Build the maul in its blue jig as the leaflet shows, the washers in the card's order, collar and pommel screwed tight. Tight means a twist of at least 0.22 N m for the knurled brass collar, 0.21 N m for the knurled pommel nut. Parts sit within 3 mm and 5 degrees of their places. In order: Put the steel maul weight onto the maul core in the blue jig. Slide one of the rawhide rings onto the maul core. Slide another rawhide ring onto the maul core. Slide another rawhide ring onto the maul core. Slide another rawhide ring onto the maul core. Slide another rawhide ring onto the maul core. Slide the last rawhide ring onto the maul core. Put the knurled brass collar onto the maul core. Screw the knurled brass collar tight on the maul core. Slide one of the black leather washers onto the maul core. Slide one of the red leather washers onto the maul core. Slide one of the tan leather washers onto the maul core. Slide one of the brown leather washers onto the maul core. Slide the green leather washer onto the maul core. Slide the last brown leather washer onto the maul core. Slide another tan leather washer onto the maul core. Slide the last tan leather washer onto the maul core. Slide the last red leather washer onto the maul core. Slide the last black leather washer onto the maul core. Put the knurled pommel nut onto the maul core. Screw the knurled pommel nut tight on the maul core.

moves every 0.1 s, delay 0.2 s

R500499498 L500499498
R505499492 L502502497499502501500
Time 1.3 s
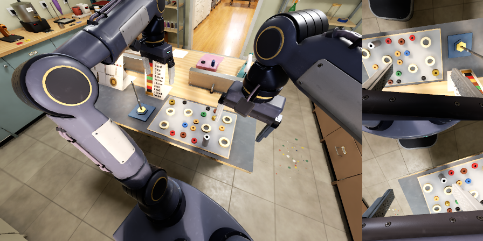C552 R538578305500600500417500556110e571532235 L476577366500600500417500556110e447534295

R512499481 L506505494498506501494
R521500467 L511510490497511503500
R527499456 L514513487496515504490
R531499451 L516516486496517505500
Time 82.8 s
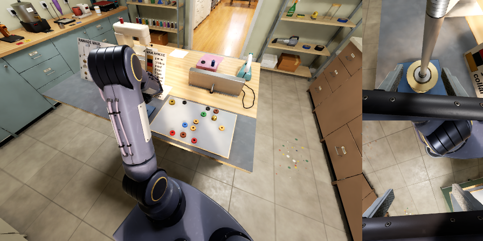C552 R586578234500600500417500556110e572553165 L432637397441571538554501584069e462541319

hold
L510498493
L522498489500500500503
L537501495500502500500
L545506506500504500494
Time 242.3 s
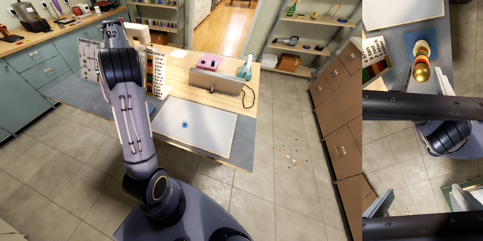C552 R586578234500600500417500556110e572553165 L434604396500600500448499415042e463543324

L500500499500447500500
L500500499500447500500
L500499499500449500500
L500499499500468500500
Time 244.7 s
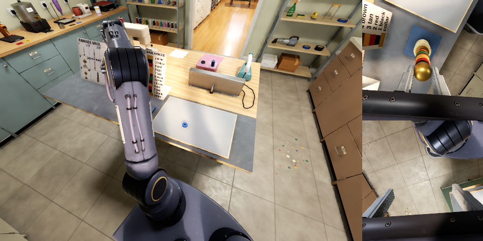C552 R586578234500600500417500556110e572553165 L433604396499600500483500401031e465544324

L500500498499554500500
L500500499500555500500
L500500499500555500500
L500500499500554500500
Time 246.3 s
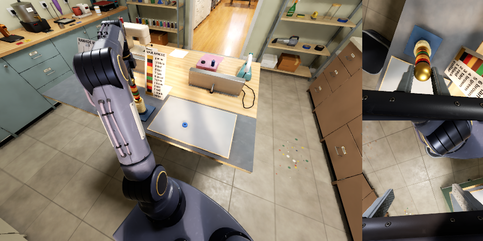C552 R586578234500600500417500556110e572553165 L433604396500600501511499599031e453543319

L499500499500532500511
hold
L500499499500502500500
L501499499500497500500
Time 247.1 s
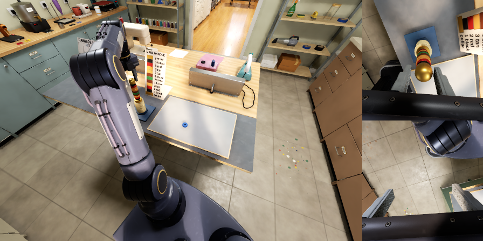C552 R586578234500600500417500556110e572553165 L433604396500600500556500583042e452543320

L500500499500446500500
L500499500500447500500
L500499500500447500500
L500499499500447500500
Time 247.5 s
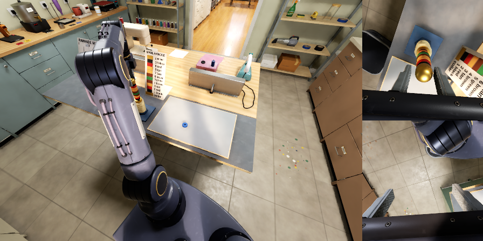C552 R586578234500600500417500556110e572553165 L433604396500600500493500600042e454543320

L500499499500447500500
L500499499500446500500
L500500499500447500500
L500500499500446500500
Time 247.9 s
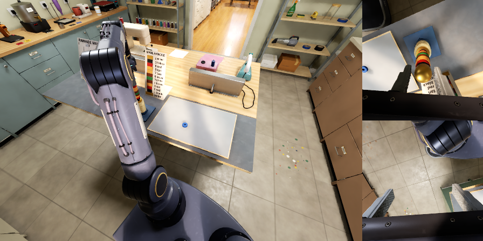C552 R586578234500600500417500556110e572553165 L433604396500600500426500568042e456543321

L500500499500446500500e510501504
L499499499500446500500
L500499499500446500500
L500499499500447500500
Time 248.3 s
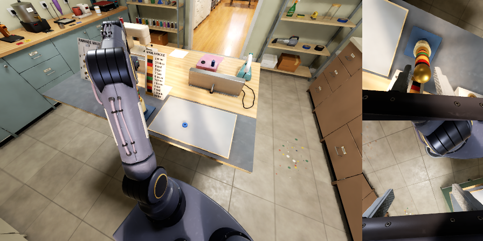C552 R586578234500600500417500556110e572553165 L433605396500600500401500488042e460543322

L500499499500447500500
L500499499500446500500
L500499499500447500500
L500500499500447500500
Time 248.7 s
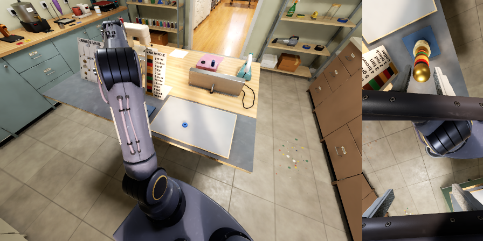C552 R586578234500600500417500556110e572553165 L433604396499600500430500429042e462543323

L500500499500446500500e512503506
L500499499500447500500
L500499499500446500500
L500499499500451500500
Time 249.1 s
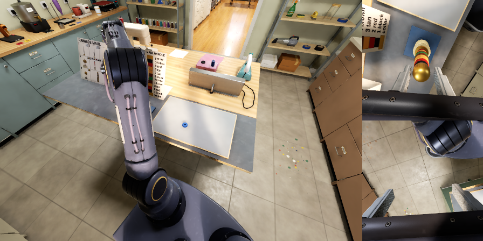C552 R586578234500600500417500556110e572553165 L433604396500600499498499400042e466544325

L500499499500468500500
L500500499500487500500
L499500499
L499499499500500500460
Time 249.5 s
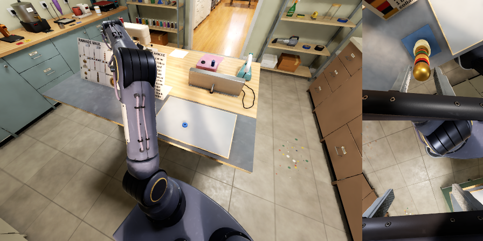C552 R586578234500600500417500556110e572553165 L434604396500600499559499419042e470545327

L500499499500500500460
L500499499500500500460
hold
hold
L500500499500501500468
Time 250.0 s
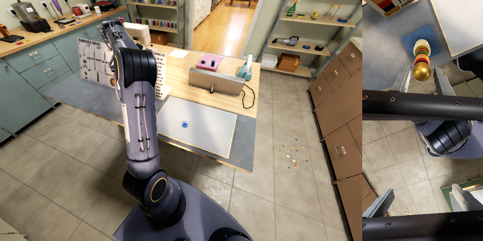C552 R586578234500600500417500556110e572553165 L433604396500600499561499421042e470545327

hold
hold
hold
hold
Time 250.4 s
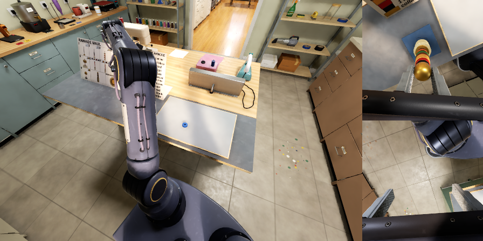C552 R586578234500600500417500556110e572553165 L433604396500600499560499420032e470545327

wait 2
L500500499500521500500
L500500499500542500500
L500500499500552500500
L500500498500553499500
L500500498500553499500
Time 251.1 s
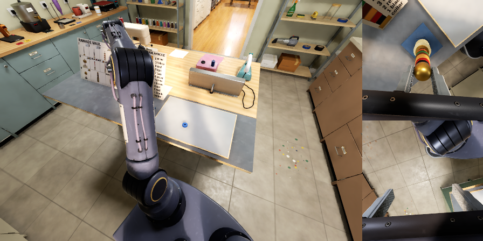C552 R586578234500600500417500556110e572553165 L433604396499600499526499403032e468545326

L500500498500553499500
L500500499500553500500
L500500499500554500500
L500500499500554500500e495500498
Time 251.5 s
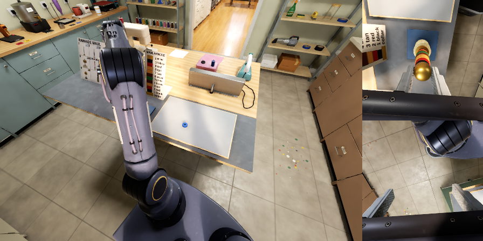C552 R586578234500600500417500556110e572553165 L433604396499600500444500417032e463543323

L500500499500554500500
L500500499500553500500
L500500498499554499500
L500500498499554499500
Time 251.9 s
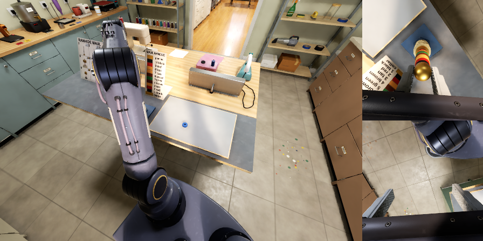C552 R586578234500600500417500556110e572553165 L433604396499600500405499469032e461543322

L500500499500553500500
L500500499500553500500
L500500499500554499500
L499500499500553499500
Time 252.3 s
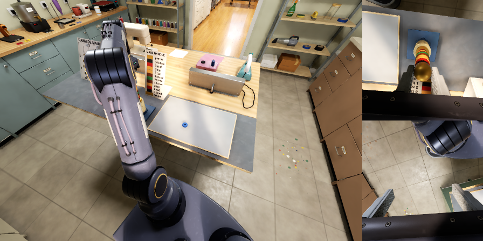C552 R586578234500600500417500556110e572553165 L433604396499600500415499552032e457543321

L500500498500554499500
L500500498500554500500
L500500498500553500500
L500500499499554500500
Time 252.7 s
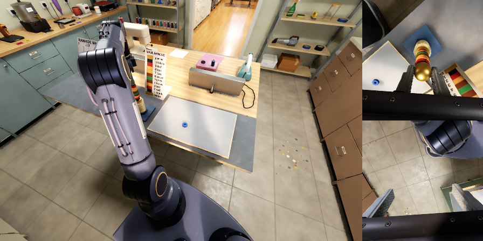C552 R586578234500600500417500556110e572553165 L433604396500600501465499594032e455543320

L500500499499554500500
L500500498500553500500
L499500498500549500514
L499500499500533500510
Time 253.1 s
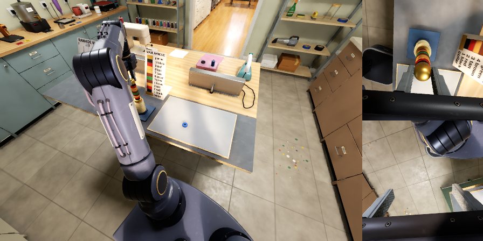C552 R586578234500600500417500556110e572553165 L434604396500600500539500592032e452543320

hold
L500500499500502500500
hold
L500499499
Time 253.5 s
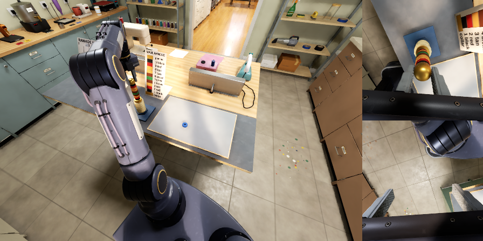C552 R586578234500600500417500556110e572553165 L433604396500600500571500571037e451543319

L500499499500496500500
L500499499500478500500
L500499499500457500500
L500499500500446500500e508499502
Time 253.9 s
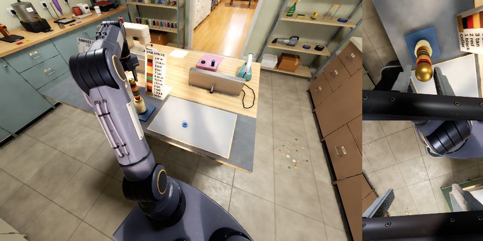C552 R586578234500600500417500556110e572553165 L433604396500600500562500579042e451543319

L500499500500444500500
L501499499500443500500
L500500499500442500500
L500500499500443500500
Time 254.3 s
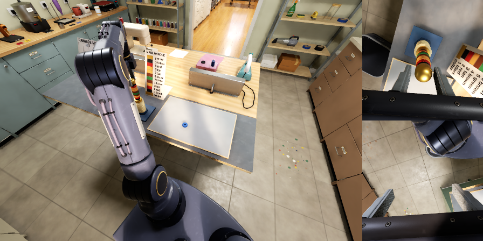C552 R586578234500600500417500556110e572553165 L433604396500600500498500600042e453543320

L499499499500443500500
L500499499500443500500
L500499499500442500500
L500500499500443500500
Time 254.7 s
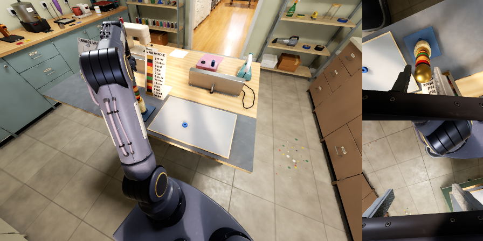C552 R586578234500600500417500556110e572553165 L433604396500600500426500567042e456543321

L500499499500444500500e510500504
L500499499500442500500
L500499499500444500500
L500500499500442500500
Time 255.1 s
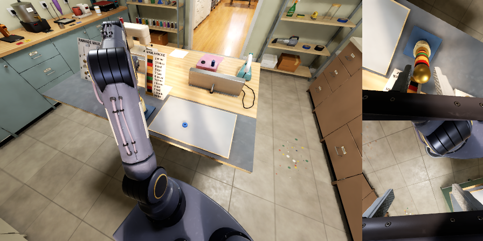C552 R586578234500600500417500556110e572553165 L433605396500600500400500493042e459543322

L500500499500444500500
L500499499500443500500
L500499499500443500500
L500499499500444500500
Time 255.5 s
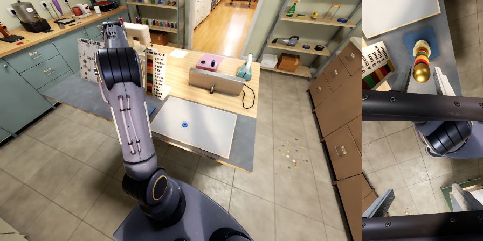C552 R586578234500600500417500556110e572553165 L433605396500600500438499422042e462543323

L500500499500443500500e513504506
L500499499500443500500
L500499500500446500500
L499499499500466500500
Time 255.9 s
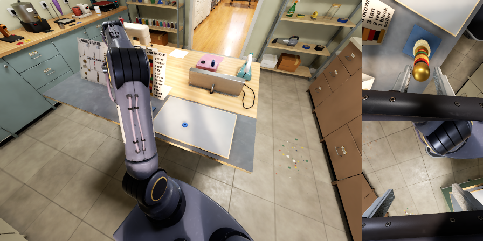C552 R586578234500600500417500556110e572553165 L433605396500600499514499401042e466544325

L500500499500487500500
hold
L500499499500500500460
L499499499500500500460
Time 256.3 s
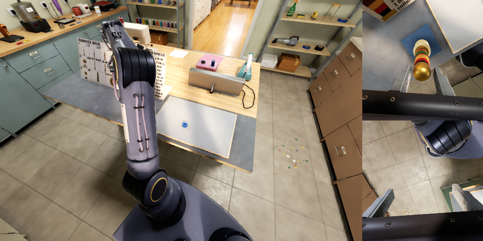C552 R586578234500600500417500556110e572553165 L433605396500600499552499415042e469545327

L499499499500500500460
L500500499500500500462
hold
hold
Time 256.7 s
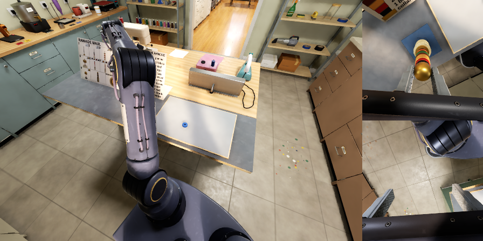C552 R586578234500600500417500556110e572553165 L433604396500600499552499415031e469545327

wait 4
L500500499500522500500
L500500499500544500500
L500500499500555500500
L500500498500555499500
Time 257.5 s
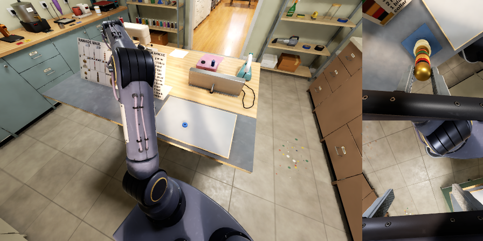C552 R586578234500600500417500556110e572553165 L433604396500600499534500406031e468545326

L500500498500557499500
L500500498500557500500
L500500499500557500500
L500500499499556500500
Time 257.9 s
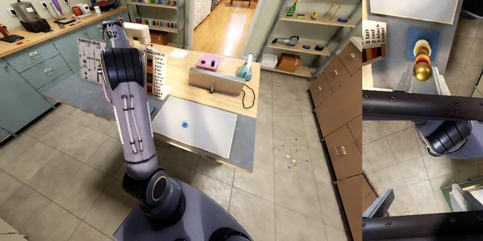C552 R586578234500600500417500556110e572553165 L433604396499600500449500414031e463543323

L500500499499555500500
L500500498500556500500
L500500498500555500500
L500500499500555500500e496499499
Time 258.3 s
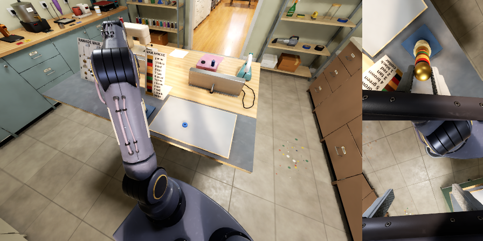C552 R586578234500600500417500556110e572553165 L433604396499600500405499468031e460543322

L499500499500555500500
L500500499500555500500
L499500498500545500500
L500500499500535500500
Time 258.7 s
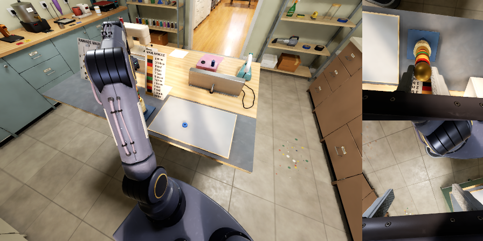C552 R586578234500600500417500556110e572553165 L433605396499600501410499544031e458543321

L500500499500529499500
L500500499500527499500
L500500498500527500500
L500500498500527500500
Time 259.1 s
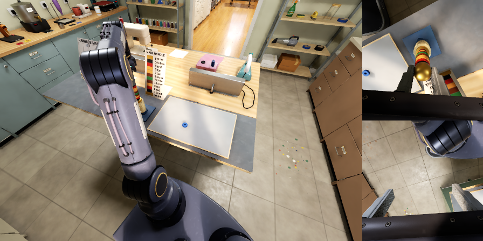C552 R586578234500600500417500556110e572553165 L433605396500600501446499584031e455543320

L499500498499527500500
L499500499499527500500
L500500499499527500500
L500500499500528500500
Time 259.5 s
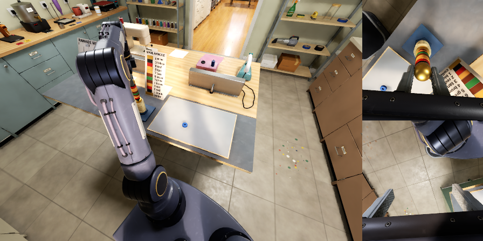C552 R586578234500600500417500556110e572553165 L433605396500600501477499597031e454543320

L500500498500528500500
L500500498500526500500
L500500499500521500500
L500500499499515500500
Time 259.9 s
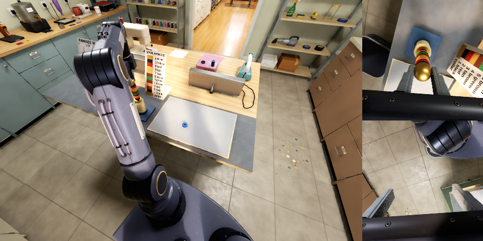C552 R586578234500600500417500556110e572553165 L433605396500600501514499599031e453543320

L500500499499511500500
L500500499500510500500
L500500498500510500500
L500500498500511500500
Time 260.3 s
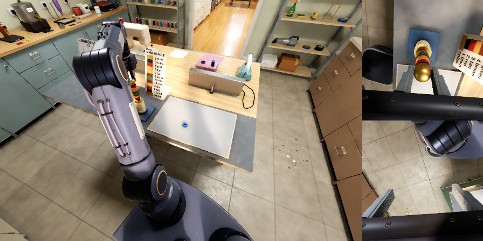C552 R586578234500600500417500556110e572553165 L433605396500600500533500594032e452543320

L500500498500517500500
L500500498499522500500
L500500499499516500500
hold
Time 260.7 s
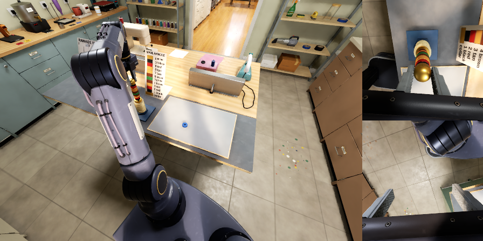C552 R586578234500600500417500556110e572553165 L434605396500600501551499586032e452543319

L499499499500501500500
hold
L499499498500502500500
L500499498500511500500
L500499498500520500500
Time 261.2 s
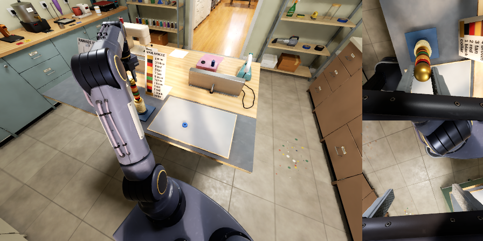C552 R586578234500600500417500556110e572553165 L433605396500600500560500580031e451543320

L500500499500526500500
L500500499500526500500
L500499499500517500500
hold
